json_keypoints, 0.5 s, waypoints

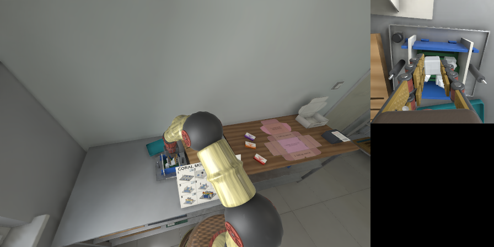R 547 224 986, 0 0 -100, -24 97 0, 27. Base. Camera 60 186 1833, 71 -8 -70, -10 -99 0
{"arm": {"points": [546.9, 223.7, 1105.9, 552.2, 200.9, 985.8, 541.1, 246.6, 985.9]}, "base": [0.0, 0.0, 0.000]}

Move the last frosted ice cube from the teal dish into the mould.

{"arm": {"points": [547.9, 223.9, 1092.4, 552.4, 203.8, 972.4, 542.6, 244.0, 972.4]}}
